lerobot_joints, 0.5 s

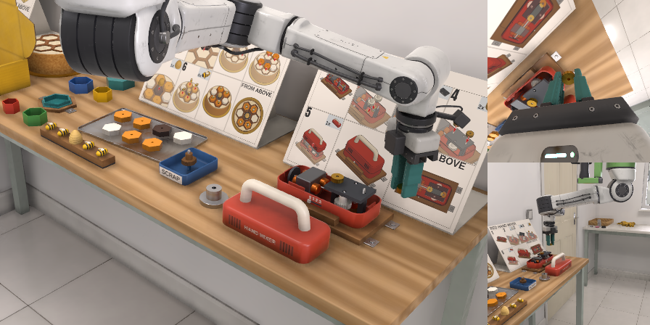R joints -25 80 102 103 103 81 -53, 830 -179 113, 0 0 -100, -45 -89 0, 24. Torso joints 532. Base. Camera -162 -635 722, 67 57 -48, 66 -75 3
{"j1.pos": -25.5, "j2.pos": 79.6, "j3.pos": 102.1, "j4.pos": 103.3, "j5.pos": 103.1, "j6.pos": 80.6, "j7.pos": -53.1, "grip.pos": 25, "t1.pos": 531.5, "forward.pos": 0.0, "left.pos": 0.0, "turn_left.pos": 0.0}

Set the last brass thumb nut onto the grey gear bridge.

{"j1.pos": -32.5, "j2.pos": 75.0, "j3.pos": 98.6, "j4.pos": 108.0, "j5.pos": 107.1, "j6.pos": 86.4, "j7.pos": -108.0, "grip.pos": 0, "t1.pos": 531.7, "forward.pos": 0.0, "left.pos": 0.0, "turn_left.pos": 0.0}
